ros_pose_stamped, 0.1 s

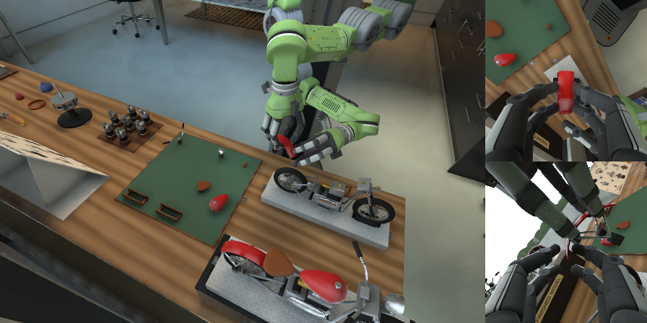R 534 -172 200, 48 -87 -7, -58 -26 -77, 16, tips 18 -16 147, 18 16 146, -18 15 146, -18 -16 147. L 486 -209 225, 6 11 -99, -50 87 6, 19, tips 19 16 146, 18 -18 146, -18 -18 146, -18 18 146. Base. Camera 989 -327 689, -66 1 -75, -1 100 2
right_pose: {position: {x: 0.5339, y: -0.1723, z: 0.2000}, orientation: {x: 0.413, y: -0.605, z: 0.678, w: 0.062}}
right_gripper: {position: 0.0158}
right_thumb: {thumb_x: 0.0181, thumb_y: -0.0157, thumb_z: 0.1468}
right_index: {index_x: 0.0184, index_y: 0.0160, index_z: 0.1462}
right_middle: {middle_x: -0.0184, middle_y: 0.0154, middle_z: 0.1461}
right_ring: {ring_x: -0.0184, ring_y: -0.0157, ring_z: 0.1467}
left_pose: {position: {x: 0.4860, y: -0.2094, z: 0.2248}, orientation: {x: -0.256, y: 0.965, z: 0.044, w: 0.041}}
left_gripper: {position: 0.0188}
left_thumb: {thumb_x: 0.0186, thumb_y: 0.0163, thumb_z: 0.1461}
left_index: {index_x: 0.0184, index_y: -0.0185, index_z: 0.1463}
left_middle: {middle_x: -0.0184, middle_y: -0.0182, middle_z: 0.1464}
left_ring: {ring_x: -0.0184, ring_y: 0.0176, ring_z: 0.1460}
base: {forward: 0.0000, left: 0.0000, turn_left: 0.000}

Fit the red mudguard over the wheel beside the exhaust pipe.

right_pose: {position: {x: 0.5297, y: -0.1648, z: 0.2001}, orientation: {x: 0.413, y: -0.604, z: 0.678, w: 0.062}}
right_gripper: {position: 0.0155}
right_index: {index_x: 0.0184, index_y: 0.0158, index_z: 0.1463}
right_middle: {middle_x: -0.0184, middle_y: 0.0156, middle_z: 0.1461}
right_ring: {ring_x: -0.0184, ring_y: -0.0159, ring_z: 0.1469}
left_pose: {position: {x: 0.4860, y: -0.2095, z: 0.2250}, orientation: {x: -0.256, y: 0.965, z: 0.044, w: 0.041}}
left_gripper: {position: 0.0039}
left_thumb: {thumb_x: 0.0186, thumb_y: 0.0003, thumb_z: 0.1391}
left_index: {index_x: 0.0184, index_y: 0.0064, index_z: 0.1353}
left_middle: {middle_x: -0.0184, middle_y: 0.0066, middle_z: 0.1353}
left_ring: {ring_x: -0.0184, ring_y: -0.0054, ring_z: 0.1359}
base: {forward: -0.0001, left: 0.0000, turn_left: 0.000}
